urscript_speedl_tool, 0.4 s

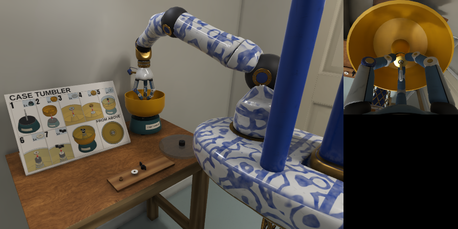R -126 332 1086, 1 100 0, 86 -1 50, 24, tips 0 -20 145, 18 9 145, -16 12 146. Base. Camera 510, 1 36 93, 100 -3 0

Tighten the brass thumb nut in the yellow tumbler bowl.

speedl(in_tool([0.000, 0.000, 0.000, 0.00, 0.00, 0.87]), a=5)
rq_move(239)
set_thumb([0.000, 0.000, 0.000])
set_index([0.000, 0.000, 0.000])
set_middle([-0.002, -0.003, -0.002])
set_base([0.000, 0.000, 0.000])
